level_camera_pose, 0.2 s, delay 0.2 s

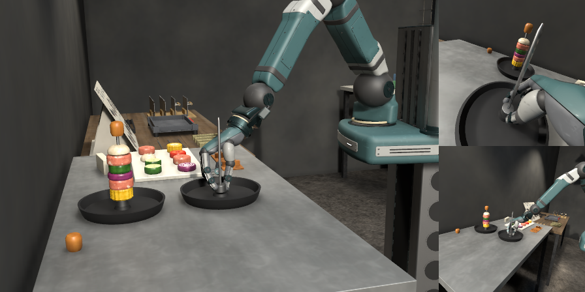R -8 320 1060, 5 91 -42, -99 0 -12, 4, tips 3 32 125, 27 59 126, 7 44 70. Base. Camera 1200, -1 21 98, 100 3 0
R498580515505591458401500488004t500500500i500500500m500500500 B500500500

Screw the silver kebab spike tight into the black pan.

R498580515505591458401500488000t514509497i492492496
